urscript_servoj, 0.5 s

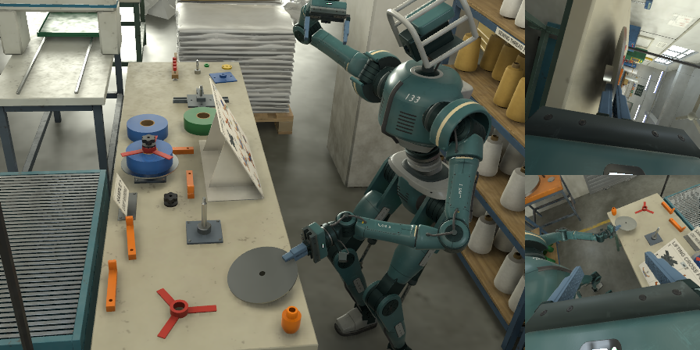R joints 119 64 -51 114 -51 91 11, 302 -181 531, 38 64 -67, 87 -49 4, 110. L joints 32 39 -57 96 -27 -50 -6, 611 220 52, 96 7 -27, 26 3 96, 4. Torso joints 401. Base. Camera 1289 1304 1139, -40 -74 -54, -90 44 6
servoj([2.0772, 1.1154, -0.8870, 1.9810, -0.8968, 1.5865, 0.1954]) # right
rq_move(0) # right
servoj([0.5573, 0.6728, -0.9968, 1.6722, -0.4706, -0.8793, -0.0998]) # left
rq_move(246) # left
set_torso([0.401])
set_base([0.000, 0.000, 0.0000])

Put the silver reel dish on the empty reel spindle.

servoj([2.0770, 1.1170, -0.8863, 1.9822, -0.8959, 1.5863, 0.1953]) # right
servoj([0.6682, 0.6198, -0.9944, 1.7464, -0.3914, -0.8973, -0.2226]) # left
rq_move(255) # left
